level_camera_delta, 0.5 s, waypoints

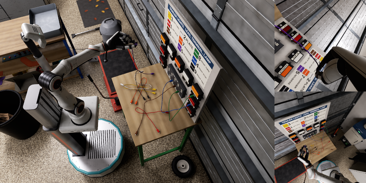R -78 1037 1055, 96 -7 -29, 29 1 96, 0, tips 22 52 176, 23 80 178, 9 64 88, -14 61 79, -31 60 72. Base. Camera 1564, -5 85 53, 100 5 0

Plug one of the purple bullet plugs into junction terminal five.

R497379519494479468500t503520493i503482493m500500500r500500500l501500500 B500500500
